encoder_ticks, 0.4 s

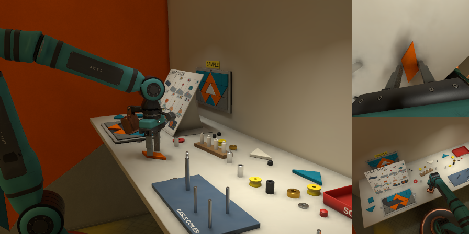R joints 25 -17 130 0 67 -140, 416 -164 25, 0 0 -100, -90 -43 0, 43. Camera -245 -1051 389, 64 74 -22, 75 -66 -3
2330,1853,3528,2049,2812,451,43

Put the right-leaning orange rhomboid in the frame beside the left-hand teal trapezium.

2330,1858,3539,2049,2797,451,38
